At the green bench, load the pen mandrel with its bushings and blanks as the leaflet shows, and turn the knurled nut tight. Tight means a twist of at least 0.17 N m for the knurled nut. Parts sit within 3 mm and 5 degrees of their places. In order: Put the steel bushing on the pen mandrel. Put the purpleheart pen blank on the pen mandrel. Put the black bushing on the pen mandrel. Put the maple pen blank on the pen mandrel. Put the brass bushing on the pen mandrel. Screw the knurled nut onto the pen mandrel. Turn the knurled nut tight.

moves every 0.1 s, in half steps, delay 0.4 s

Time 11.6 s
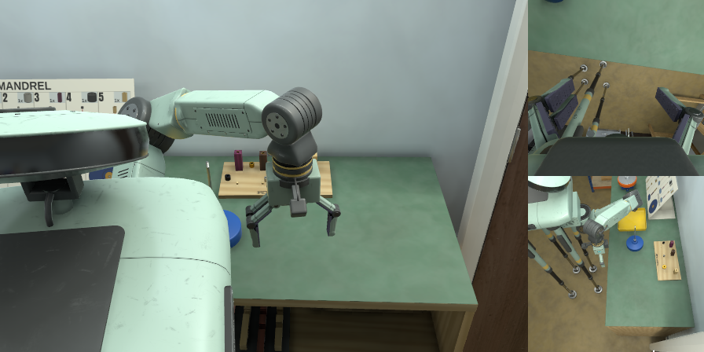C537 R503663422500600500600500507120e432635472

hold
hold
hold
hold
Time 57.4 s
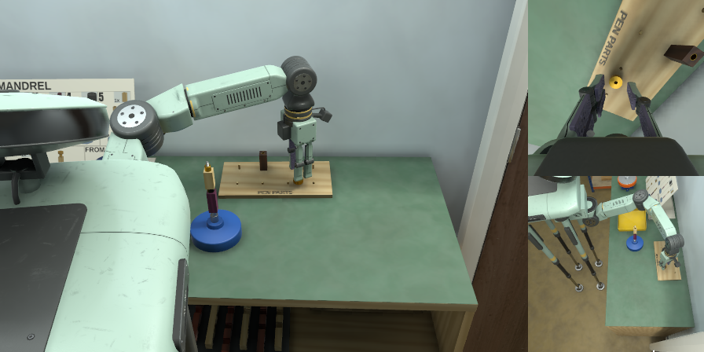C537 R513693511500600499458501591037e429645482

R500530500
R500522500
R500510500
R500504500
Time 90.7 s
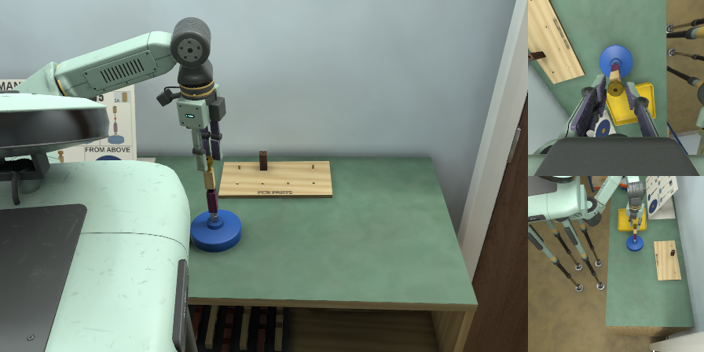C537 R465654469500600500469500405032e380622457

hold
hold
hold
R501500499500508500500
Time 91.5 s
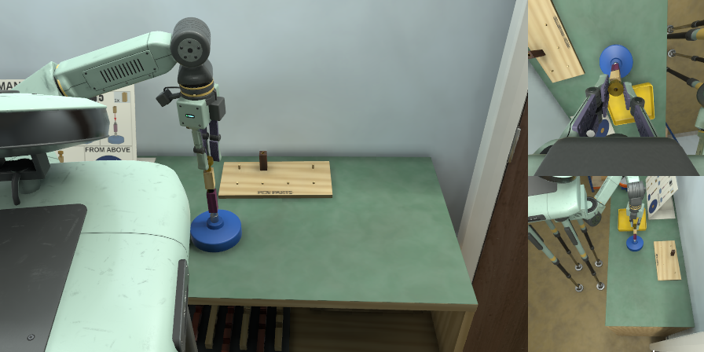C537 R465654469500600500469500405023e380622457

R500500500500612500500e522538535
R500500500500614500500e509516514
R500500500500614500500e501502501
R500500500500614500500e500500500
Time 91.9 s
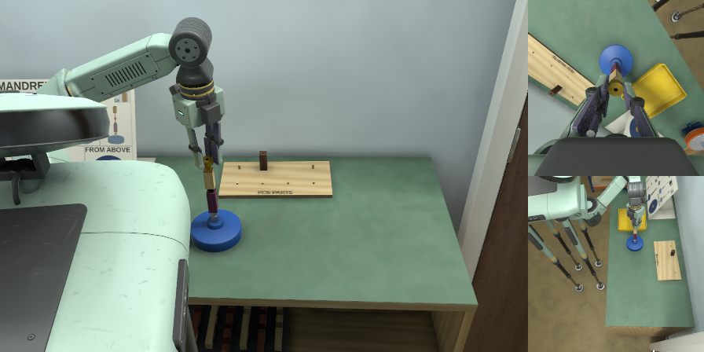C537 R465654469500600500419500442023e383631466

R500500500500612500500e500500500
R500500500500612500500e500500500
R500500500500616500500e501498499
R500500500500614500500e500500500
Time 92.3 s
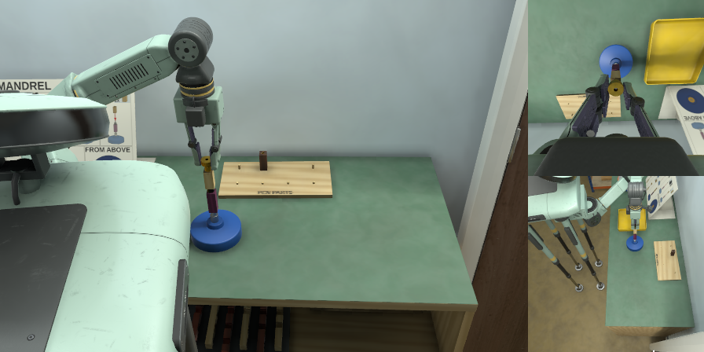C537 R465654469500600500405500531023e386636470

R500500500500614500500e500500500
R500500500500616500500e500498500
R500500500500612500500e500500500
R500500500500614500500e500500500
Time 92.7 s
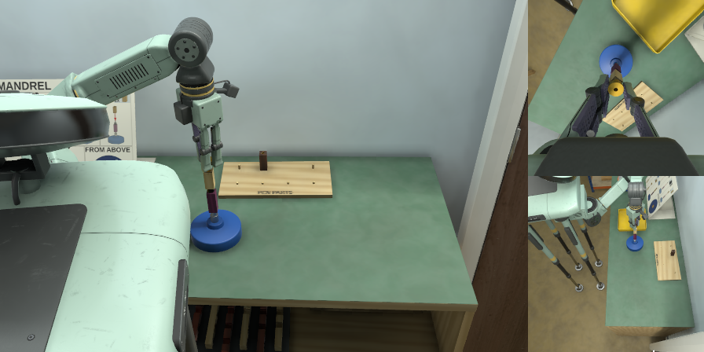C537 R465654469500600500448500585023e386636471

R500500500500614500500e500500500
R500500500500614500500e500500500
R500500500500612500500e500500500
R500500500500614500500e500500500
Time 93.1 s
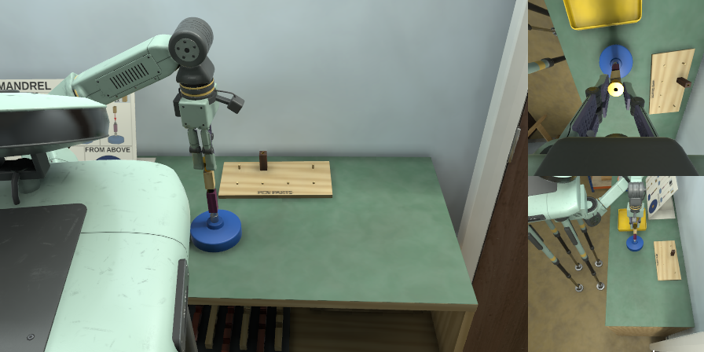C537 R465654469500600500528500596023e386636471

R500500500500614500500e500500500
R500500500500614500500e500500500
R500500500500612500500e499500499
R500500500500614500500e499500499
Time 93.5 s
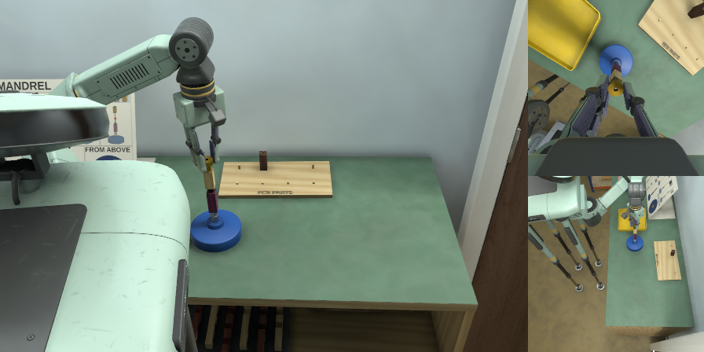C537 R465654469500600500589500545023e386636471

R500500500500612500500e500500500
R500500500500612500500e500500500
R500500500500612500500e499498499
R500500500500606500510e499498499
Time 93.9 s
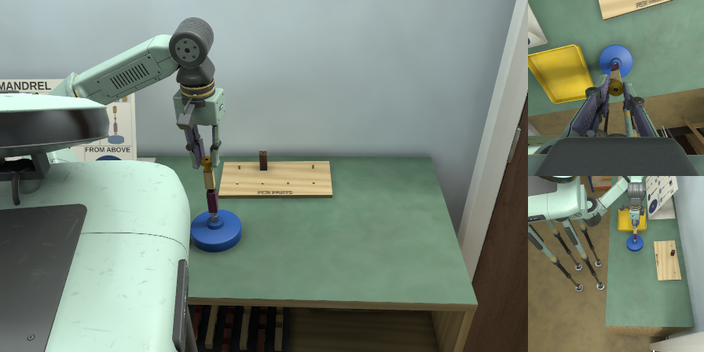C537 R465654469500600500593500463023e386636471

R500500500500566500509
Re500500500
R500500500500504500500
hold
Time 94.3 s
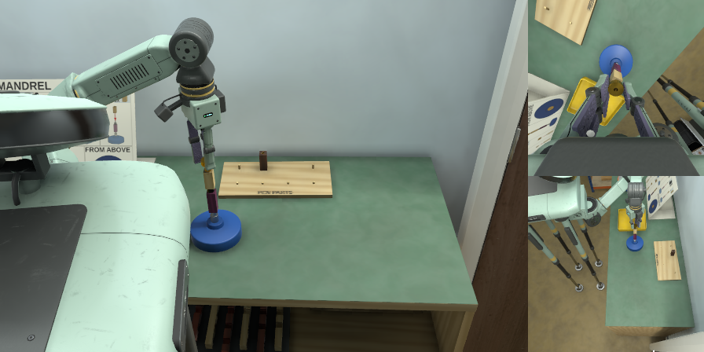C537 R465654469500600500537500407023e386636470

hold
hold
R501500501500454500500
R501500501500408500500e475448454
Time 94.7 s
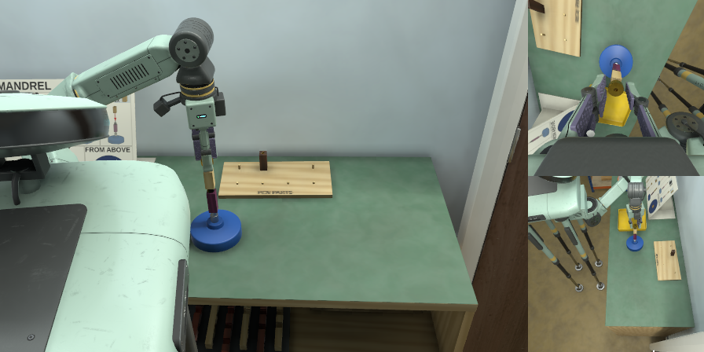C537 R465654469500600500517500402032e386636470

R500500500500388500500
R500498500501386499500e485468469
R500500500501386499500e494490489
R501500501499390499500e497498497
R500500500499386499500e499500499
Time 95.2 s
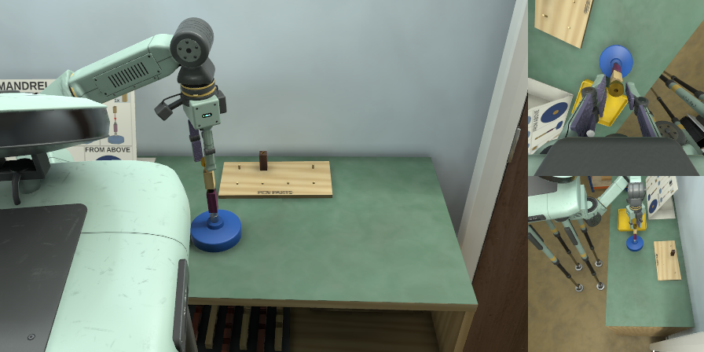C537 R465654469499600500548500412032e384631466

R500500500500388500500e502504504
R500500500500388500500e502506504
R500500500500388500500e500500500
R500500500500388500500e499498499
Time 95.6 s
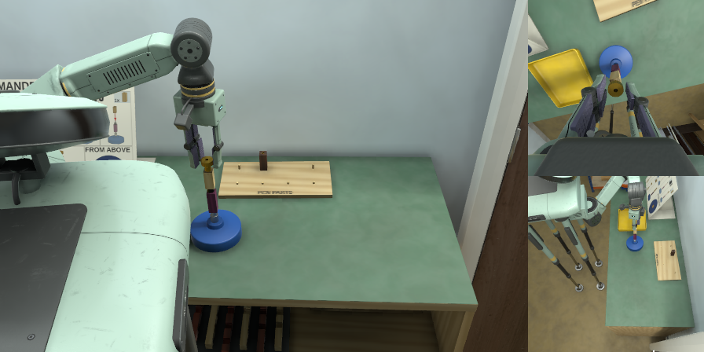C537 R465654469500600500597500476032e381626461

R500500500500388500500e500502503
R499500501500386500500e502506504
R499500501500384500500e498498496
R500500500500388500500e497494494
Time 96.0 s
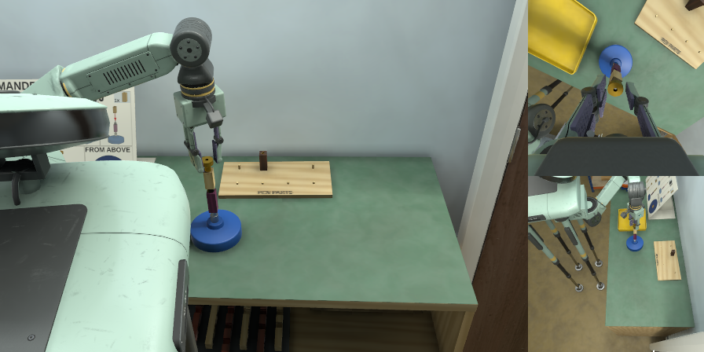C537 R465654469500600500583500555032e382626462

R500500500500388500500e500498500
R500500500500386500500e502504504
R499500499500388500500e500500500
R499500499500390500500e498496496
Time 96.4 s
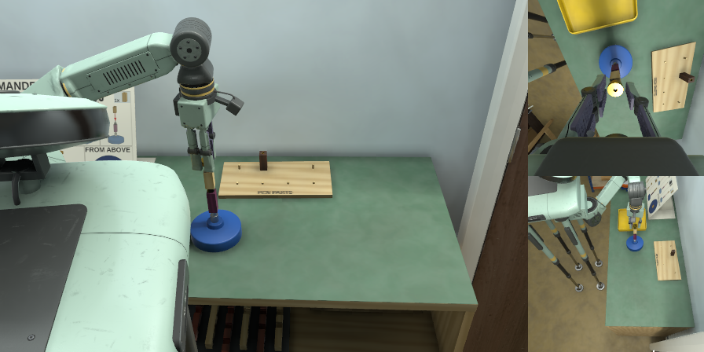C537 R465654469500600500516500599032e381626462

R500500500500388500500e499500499
R500500500500386500500e502504504
R500500500500386500500e502504504
R500500500500388500500e500498497
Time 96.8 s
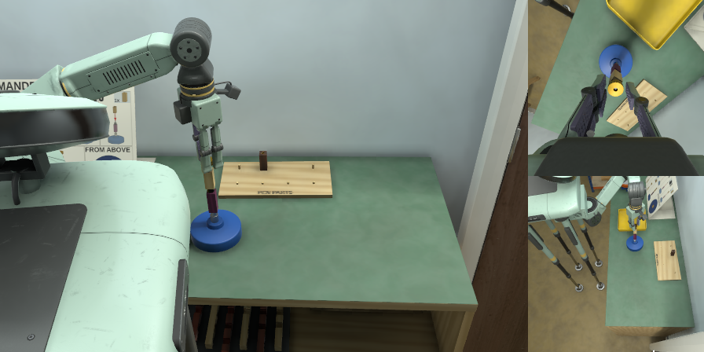C537 R465654469500600500438500579032e381626462

R500500500500388500500e500498497
R500500500500388500500e501502501
R501500499500388500500e498496496
R501500499500386500500e497486489
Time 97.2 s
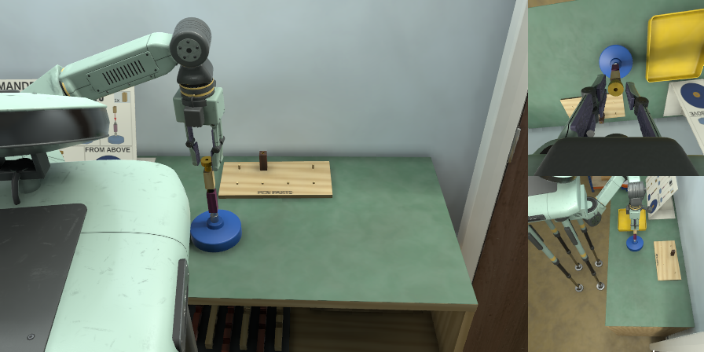C537 R465654469500600500400500508032e381626462

R500500500500392500500e494476478
R500500500500434500500
hold
R500500500499496499500
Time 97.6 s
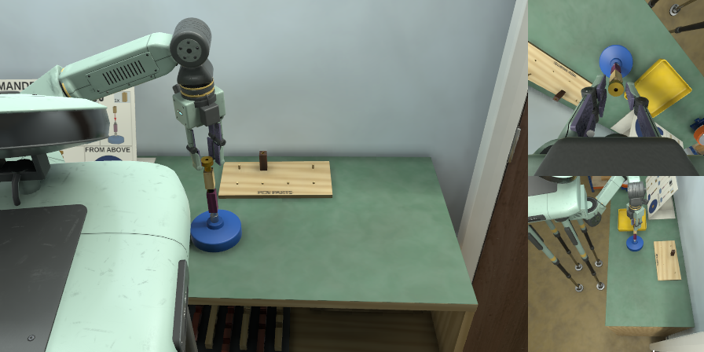C537 R465654469500600500426500433032e381626461

R500500500499500499468
hold
hold
hold
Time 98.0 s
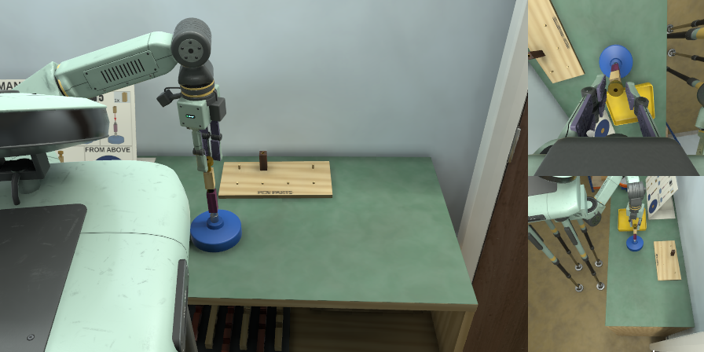C537 R465654469500600500469500405032e380622457

hold
hold
R500500500500508500500
R500500500500546500500e508530529
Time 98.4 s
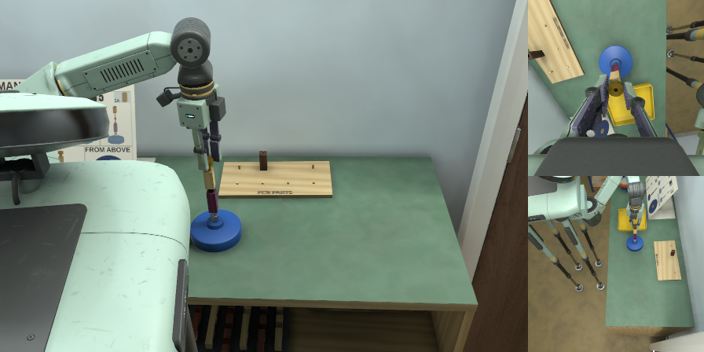C537 R465654469500600500469500405024e380622457

R500502500500588500500
R500502500500610500500e523566563
R500504500500610500500
R500504500500612500500e518544536
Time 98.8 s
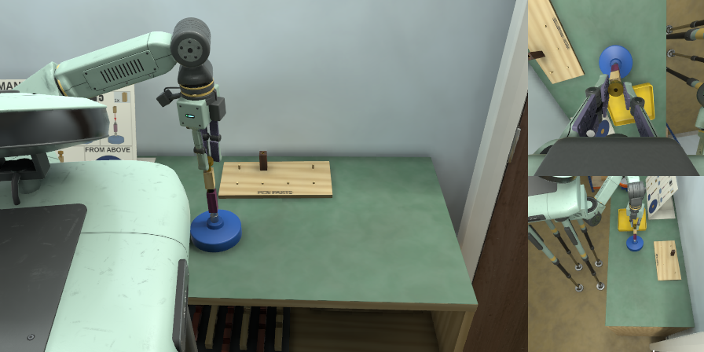C537 R465654469500600500467500406023e380622458

R500506500500614500500e506520514
R500506500500614500500e500506503
R500506500500616500500e497504500
R500506500500612500500e497502500
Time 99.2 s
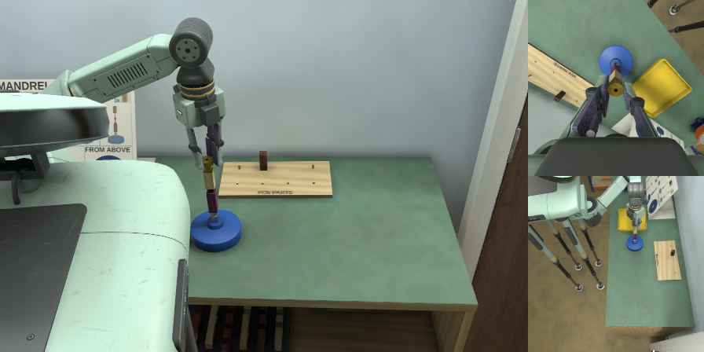C537 R465654469500600500413500450023e385634469

R500506500500612500500e497502500
R501506501500612500500e497502500
R501506501500614500500e500502500
R501506501500614500500e500502500
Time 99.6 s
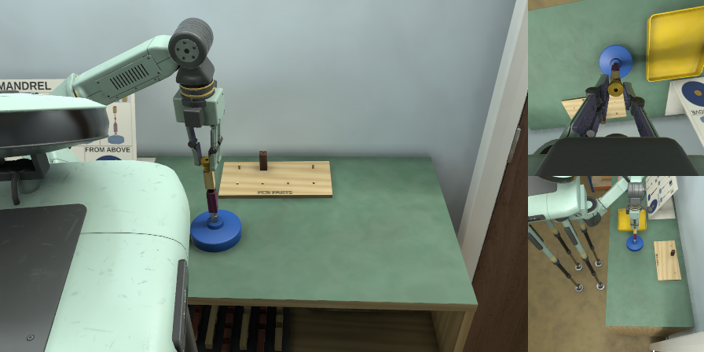C537 R465654469500600500405500531023e386636471

R501506501500612500500e500500500
R501506501500612500500e500500500
R501506501500616500500e500500500
R500506500500614500500e500500500
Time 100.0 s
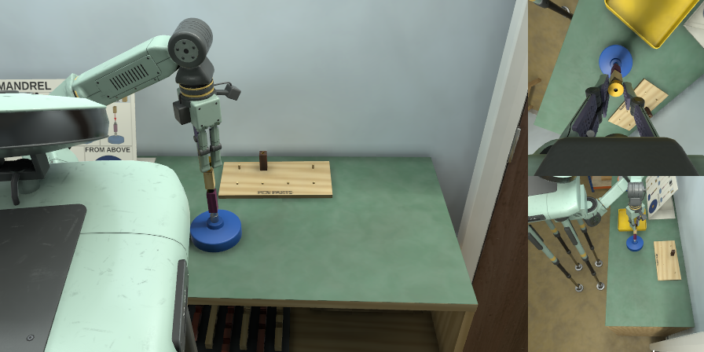C537 R465654469500600500468500595023e386637471

R501506499500614500500e500500500
R501506499500614500500e500500500
R501506499500612500500e500500500
R501506499500612500500e500500500
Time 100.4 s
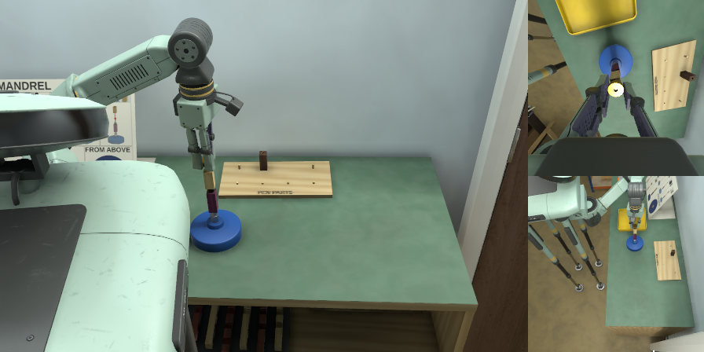C537 R465654469500600500547500588023e386637471

R501506499500616500500e500500500
R500506500500616500500e499502499
R500506500500614500500e499502499
R500504500500614500500e497502500
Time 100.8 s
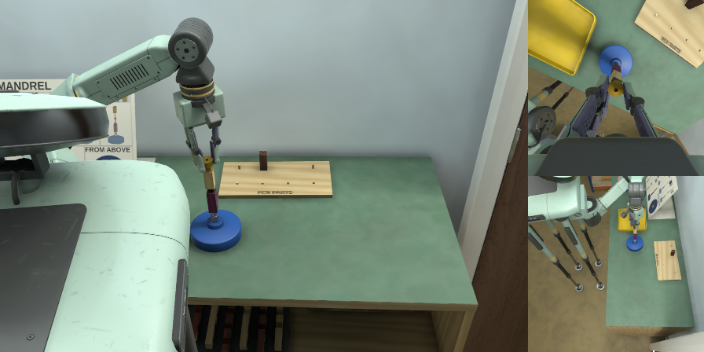C537 R465654469500600500593500536023e386637471

R500504500500614500500e499500501
R500502500501614499500e497500500
R500502500500608500500e499500499
R501502501500570500500
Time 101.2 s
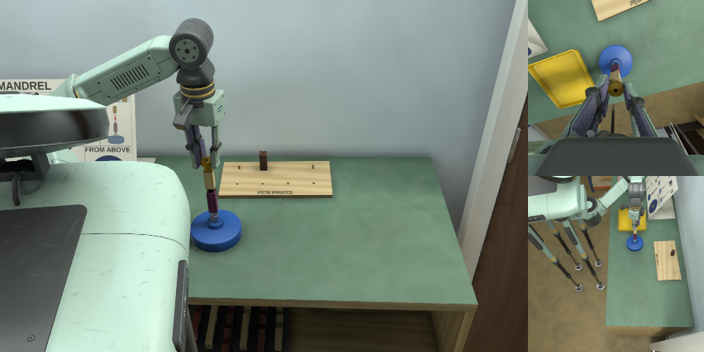C537 R465654469500600500589500455024e386637471

hold
hold
hold
R503500497500502500510
